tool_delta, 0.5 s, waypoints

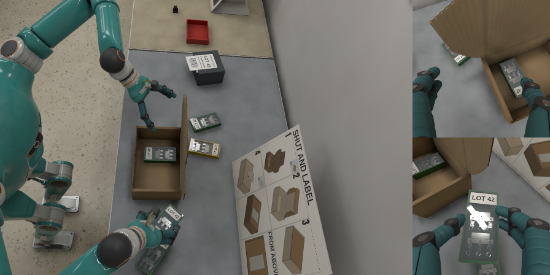R 4 934 282, 43 75 50, 83 -11 -54, 46, tips 0 -32 145, 12 30 147, -12 32 147. L -28 909 651, 63 76 -16, -35 10 -93, 126, tips 0 73 146, 12 -72 146, -12 -72 147. Base. Camera 1045, 11 85 52, 99 -13 0

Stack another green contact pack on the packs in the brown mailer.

R525446477475496528485t500518495i500486497m500483496 L503433520474504528500t500502500i500498500m500498500 B500500500
